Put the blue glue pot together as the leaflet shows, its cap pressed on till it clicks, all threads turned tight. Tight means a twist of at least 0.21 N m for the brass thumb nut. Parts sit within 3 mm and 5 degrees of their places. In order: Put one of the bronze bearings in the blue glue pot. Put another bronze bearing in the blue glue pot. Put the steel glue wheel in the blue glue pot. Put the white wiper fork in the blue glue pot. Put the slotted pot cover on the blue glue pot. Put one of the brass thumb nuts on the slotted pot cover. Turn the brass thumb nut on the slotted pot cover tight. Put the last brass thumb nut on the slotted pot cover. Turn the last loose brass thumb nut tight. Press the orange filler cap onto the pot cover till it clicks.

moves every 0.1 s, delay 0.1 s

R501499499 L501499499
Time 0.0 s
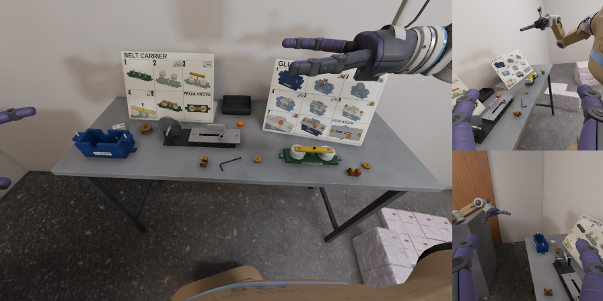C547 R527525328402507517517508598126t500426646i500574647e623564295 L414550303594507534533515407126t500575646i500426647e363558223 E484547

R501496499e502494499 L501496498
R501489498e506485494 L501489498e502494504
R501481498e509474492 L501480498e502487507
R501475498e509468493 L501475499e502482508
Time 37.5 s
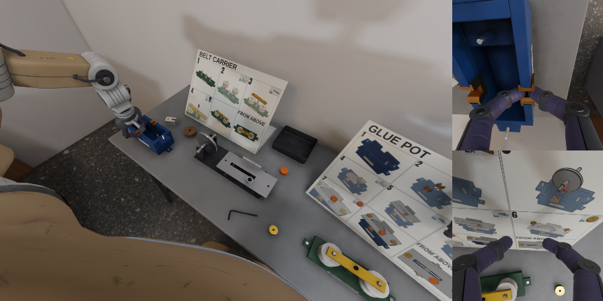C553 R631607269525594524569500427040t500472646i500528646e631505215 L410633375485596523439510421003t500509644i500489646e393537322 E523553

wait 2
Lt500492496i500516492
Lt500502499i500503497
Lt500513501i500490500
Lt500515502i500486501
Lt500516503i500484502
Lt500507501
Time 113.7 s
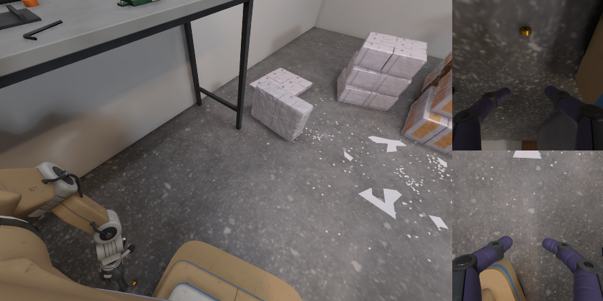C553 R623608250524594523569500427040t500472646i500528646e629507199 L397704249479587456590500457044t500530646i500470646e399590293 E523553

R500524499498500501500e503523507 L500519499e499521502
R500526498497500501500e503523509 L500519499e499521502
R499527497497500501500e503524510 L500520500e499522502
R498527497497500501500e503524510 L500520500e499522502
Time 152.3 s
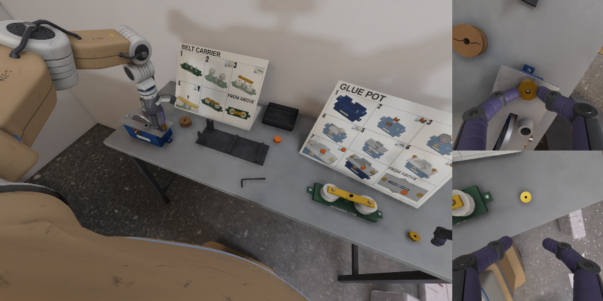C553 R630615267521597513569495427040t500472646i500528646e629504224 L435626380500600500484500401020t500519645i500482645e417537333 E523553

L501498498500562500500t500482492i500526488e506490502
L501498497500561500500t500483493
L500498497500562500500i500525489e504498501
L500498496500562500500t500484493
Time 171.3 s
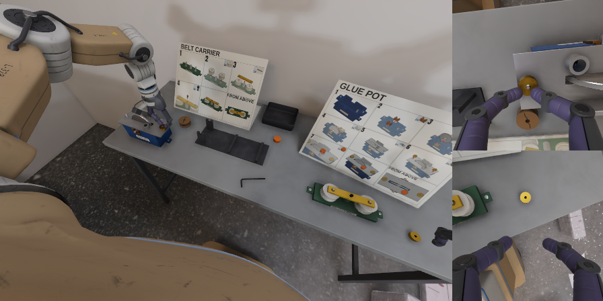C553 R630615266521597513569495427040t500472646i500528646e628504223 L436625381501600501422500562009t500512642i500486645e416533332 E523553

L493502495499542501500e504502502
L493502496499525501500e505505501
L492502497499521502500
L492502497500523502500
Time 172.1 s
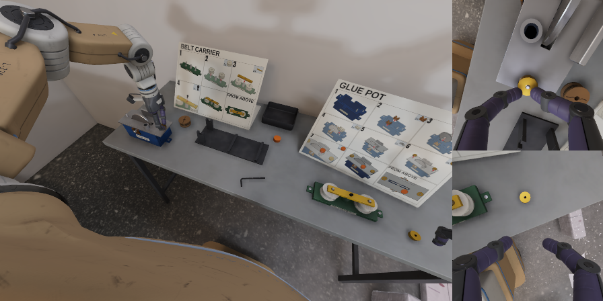C553 R630614267521597513569495427040t500472646i500528646e627503224 L436625380502600500504499600009t500512642i500485645e417532333 E523553

L492502500500525502500e505503502
L492502501500525501500e504504502
L492502501501526501500e501504500
L492502502501526502500e503503502
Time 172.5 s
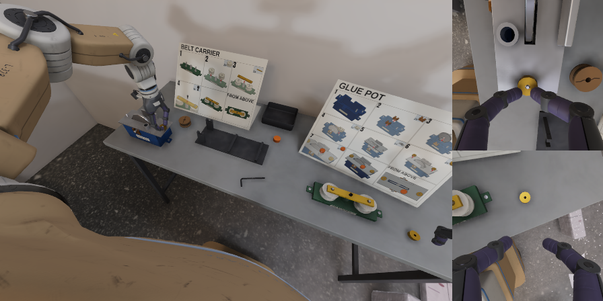C553 R630615267521597513569495427040t500472646i500528646e627504225 L436625380502600499541500591010t500511642i500485645e417533334 E523553

L492502502501525502500
L493502503501525501500
L493502503501525501500e502503501
L493502504501525501500
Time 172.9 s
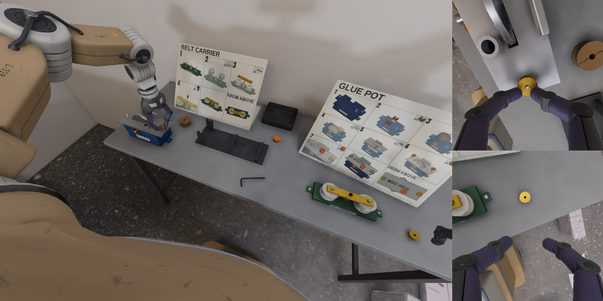C552 R630615267521597513569495427040t500472646i500528646e627504226 L436626380501600499572500570010t500512643i500485645e417533334 E523553

L494502504501519501500
L495502505502512501500
L495502505502509501500
L499500500500499500500
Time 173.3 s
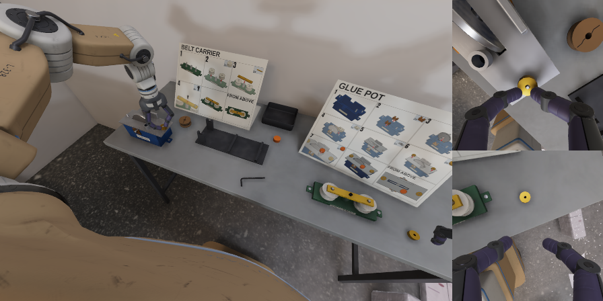C552 R630615268521597513569495427040t500472646i500528646e628504226 L436626380501600499587500550010t500512643i500485645e417533334 E523553

hold
hold
hold
hold
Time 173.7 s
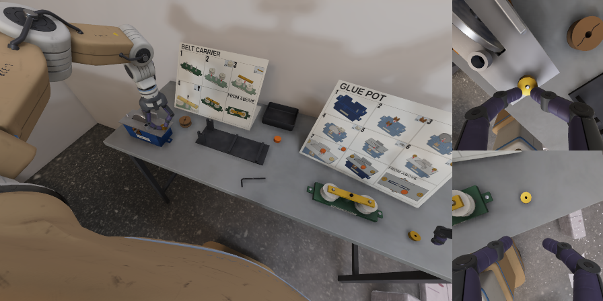C553 R630615267521597513569495427040t500472646i500528646e628504225 L436625379501600498586500551010t500512643i500485645e418533333 E523553

L496502504502509501500
L494503506503518501500e502506500
L494503507503514501500
hold
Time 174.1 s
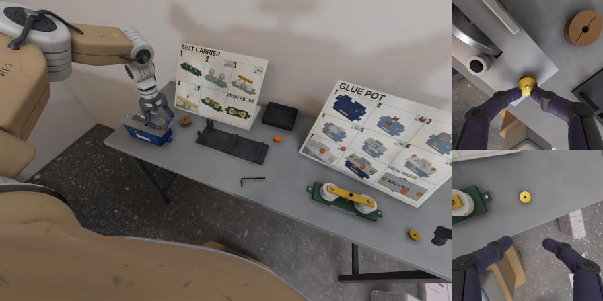C552 R630615267521597513569495427040t500472646i500528646e628504226 L436626380501600499593500537010t500512643i500485645e417534334 E523553

hold
hold
L498500501500500500500
hold
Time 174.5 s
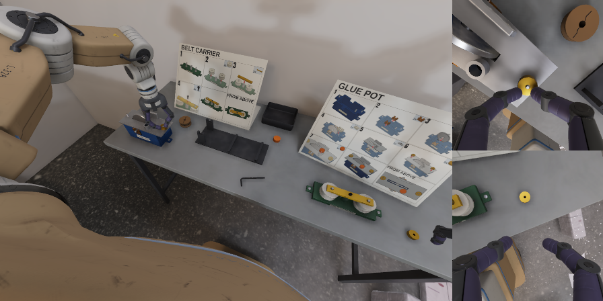C552 R630615268521597513569495427040t500472646i500528646e628504227 L435626380501600499593500536010t500512643i500485645e417534335 E523553

hold
hold
L499498498500500500500
hold
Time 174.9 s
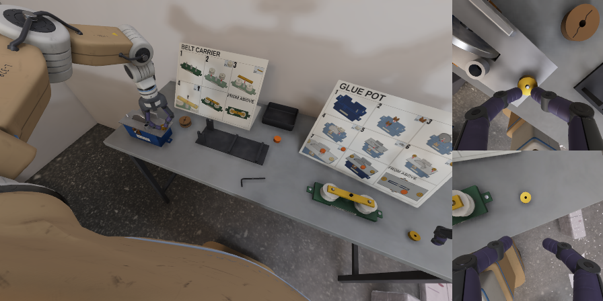C553 R630615267521597513569495427040t500472646i500528646e628504225 L436625379501600498593500535010t500512643i500485645e417533334 E523553

hold
hold
hold
Lt500483491i500532481
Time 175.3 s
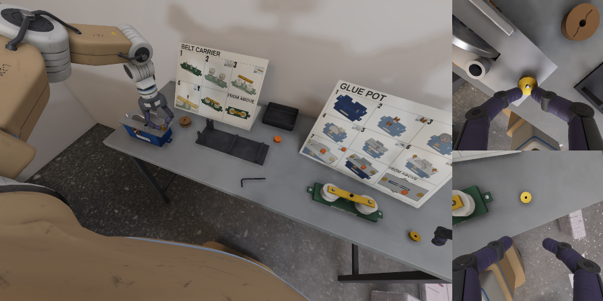C553 R630615267521597513569495427040t500472646i500528646e628504224 L436625378501600498593500536010t500512643i500486645e417533333 E523553

Lt500495498i500515493
Lt500510502i500495500
Lt500514503i500488502
L500499499t500516503i500485502
Li500489502
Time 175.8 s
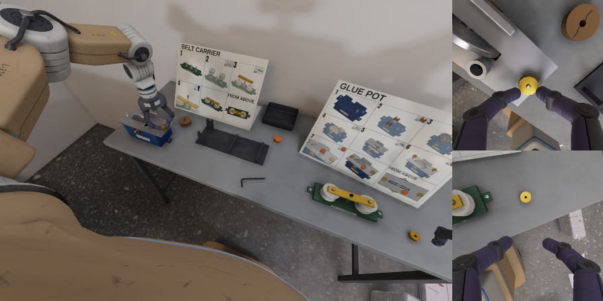C553 R630615267521597513569495427040t500472646i500528646e628504224 L436625378501600498593500536030t500525646i500478646e417533333 E523553

Lt500503500i500496500
Lt500499500
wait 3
E497500
E481500
E451500
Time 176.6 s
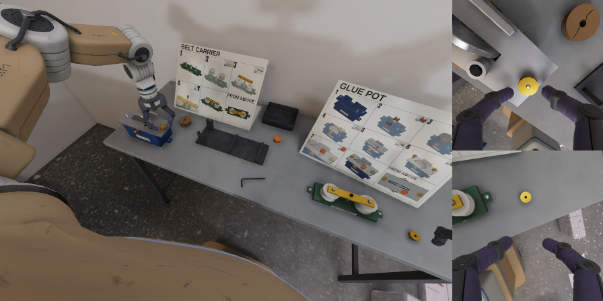C553 R630615267521597513569495428040t500472646i500528646e628504225 L435625378501600498593500536036t500527646i500474646e416533332 E522553

E416500
E386500
E369500
E366500
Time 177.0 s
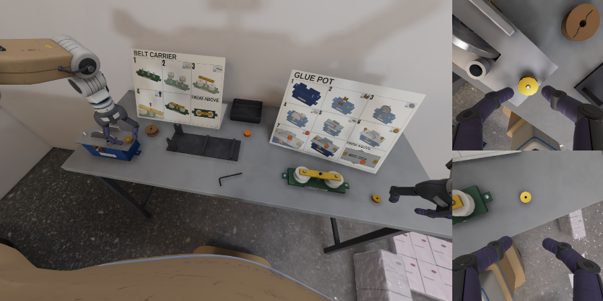C553 R611615310515597519589495456040t500472646i500528646e624504269 L390625347502600498575500566036t500527646i500474646e388533298 E503553

E380500
E408500
E445500
hold
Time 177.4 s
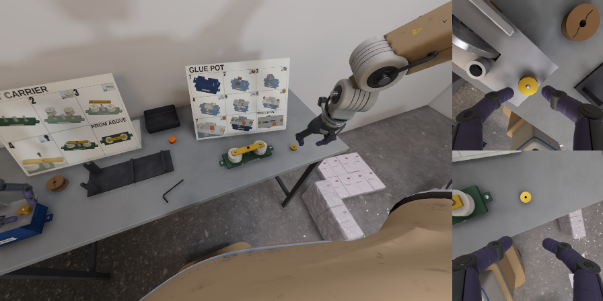C553 R563615353504597524600495503040t500472646i500528646e593504323 L350625282502600499536500593036t500527646i500474646e371533238 E475553

hold
hold
hold
hold
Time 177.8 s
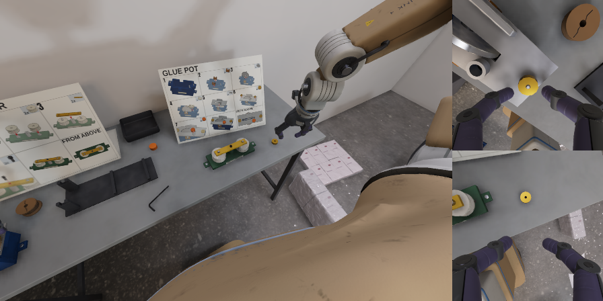C553 R556615356503597524600495508040t500472646i500528646e588504328 L348625274503600499530500595036t500527646i500474646e371533231 E471553

hold
R500503505498502501500 L497495499501501503500
R500509513495506502500t500499500i500501500 L495490498502501504500
R499518525491510503500 L503481493503504505500
R498526534488514504500 L515474485505508507500
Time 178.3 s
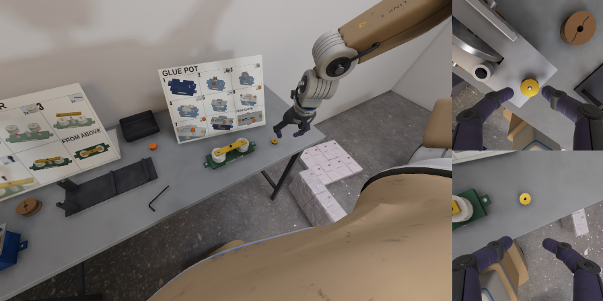C553 R556619362502599517600498500041t500471646i500528646e585508331 L347621273497600502533499594036t500527646i500474646e370530226 E471553

R498530533488514503500 L526471476507512511500
R498531528489512503500 L533471470508515514500
R498527519493508502500e470525514 L536473468507516514500
R499518509498504501500e466508508 L534479470505514512500
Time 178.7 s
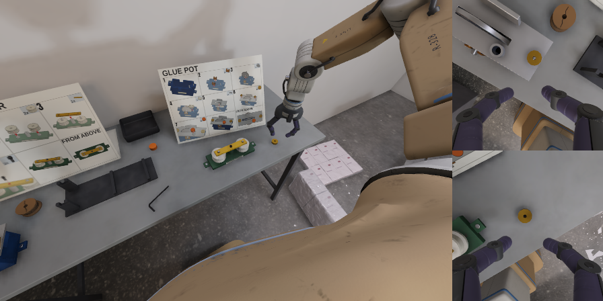C553 R555632373500600500599500483041t500471646i500528646e574520339 L358610262480597515552497586036t500527646i500474646e366526202 E471553

R500508503500502501500e474498503 L526485476503510509500
L516491485502506506500
L508495492
hold
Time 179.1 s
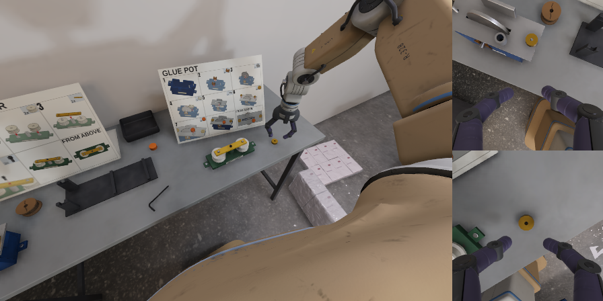C553 R554635375500600500598500482041t500471646i500529646e568520340 L366605256472593522560499580036t500527646i500474646e367526194 E471553

hold
R501499499 L501499499
hold
hold
hold
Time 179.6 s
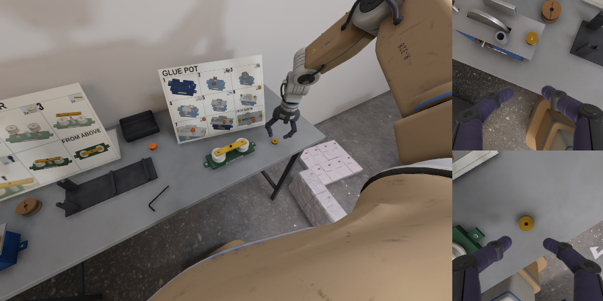C553 R555635374499600500598501482041t500471646i500529646e568520340 L366606256472594521560500580036t500527646i500474646e367526194 E471553

R501499499
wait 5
R503494500
R505489500
R511481499e514491496
R518474497e525487492
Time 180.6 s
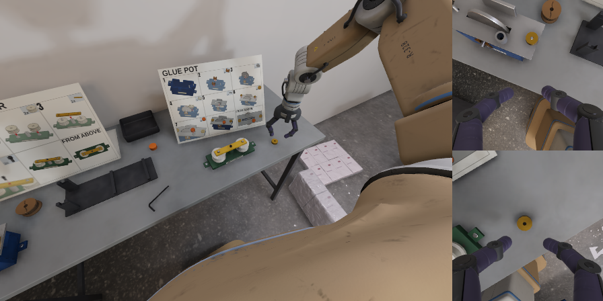C553 R556632375500600500598500482041t500471646i500529646e571517338 L366606256472594521560500580036t500527646i500474646e367526194 E471553

R529468495e531483488
R537467492
R539468490
R536473489
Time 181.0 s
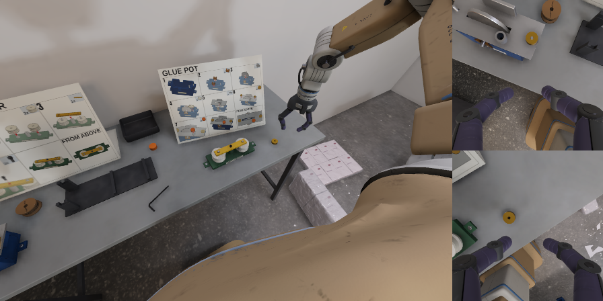C553 R568620373499600501598501482041t500471646i500529646e585508332 L366605256472594521560500580036t500527646i500474646e366526194 E471553

R528480491
R518487494
R509493497
R503497499500500499500
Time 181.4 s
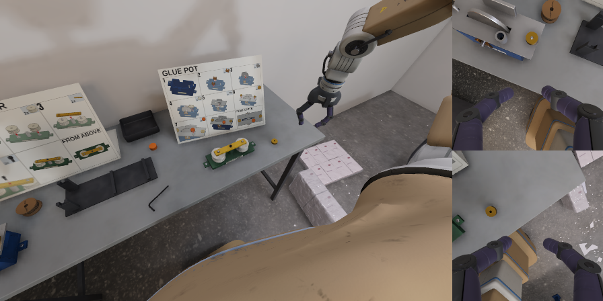C553 R578612370499600500598501482041t500471646i500529646e590504327 L366605256472594521560500580036t500527646i500474646e366526195 E471553

hold
hold
R500499498
hold
R501498499
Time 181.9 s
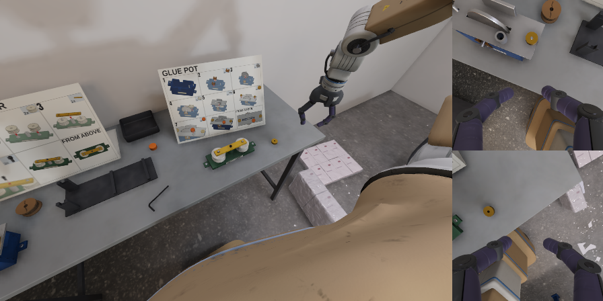C553 R579612370500600500598500482041t500471646i500529646e590504327 L366606256472594521560500580036t500527646i500474646e366526194 E471553

R503497500500501500500
R506495500501502500500
R511492500502504500500
R516490500502505500500
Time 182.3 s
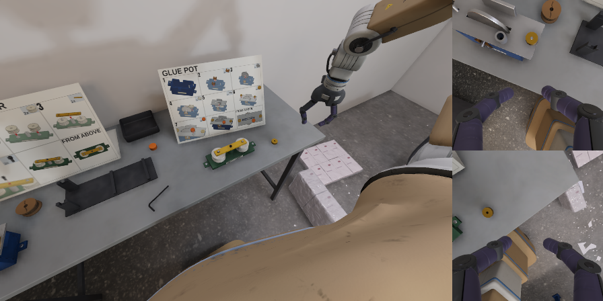C553 R581611370500600502598501479041t500471646i500529646e592503326 L366606256472594521560500580036t500527646i500474646e366526194 E471553

R520489499502506500500
R523488498503508501500
R526487497503509501500
R528488495503510502500
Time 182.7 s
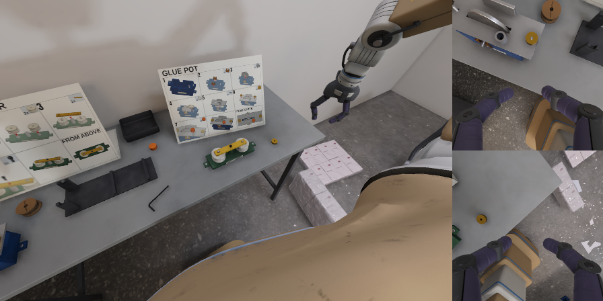C553 R590606370499600505595503468041t500471646i500529646e599502320 L366606256472594521560500580036t500527646i500474646e366526194 E471553

R529490492502511502500e523502483
R528493489501512503500e525506481
R525496486501513505500e525508480
R521501483500512506500e524511480
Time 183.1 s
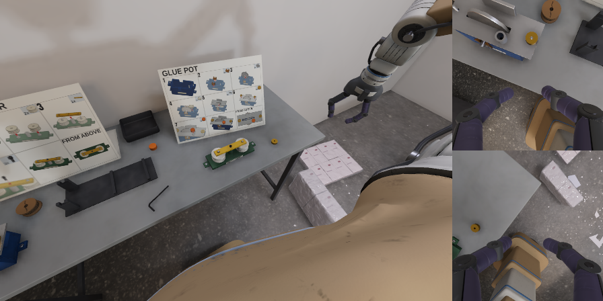C553 R602604366494599508588509452041t500471646i500529646e610503312 L366605256472594521560500580036t500527646i500474646e366526194 E471553

R517506482499511507500e524515482
R510511481498511508500e523520483
R503516481498510509500e522525485
R495521482497508510500e519530489
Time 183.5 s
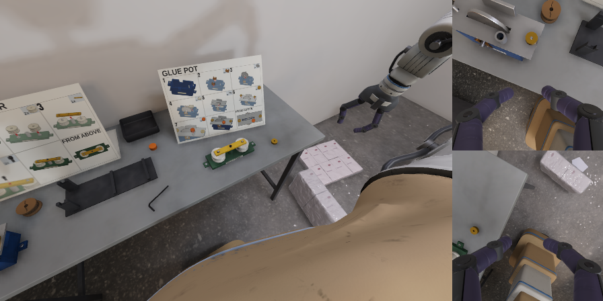C553 R606609359484598508577518439041t500471646i500529646e620512304 L366606256472594521560500580036t500527646i500474646e366526195 E471553

R486523483496506511500e516532492
R477525485495504511500e512536497
R469523488495501511500e508536501
R462520491495499511500e502536507
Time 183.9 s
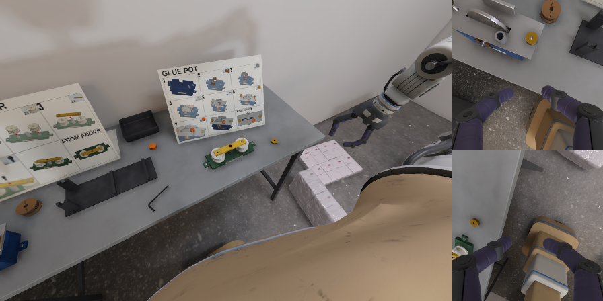C553 R597619353468595503570526433041t500471646i500529646e625526302 L366605256472594521560500580036t500527646i500474646e366526195 E471553

R456516493495496510500e498533512
R454512496496494509500e494529517
R454507499497492507500
R455502501498490505500
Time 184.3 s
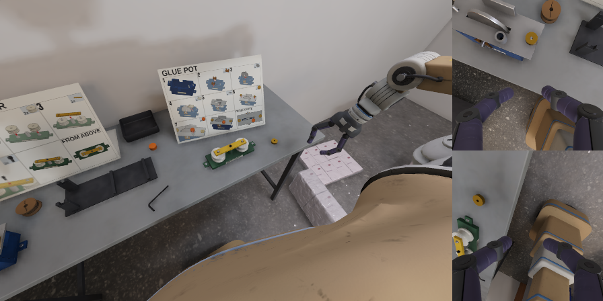C553 R577625352457590494571531437041t500471646i500529646e623538308 L366605256472594521560500580036t500527646i500474646e366526195 E471553

R458499502499489503500e484516523
R461497503500489501500e480508525 Le501499501
R467498505501488498500e478503527
R475499507502487495500e476497528
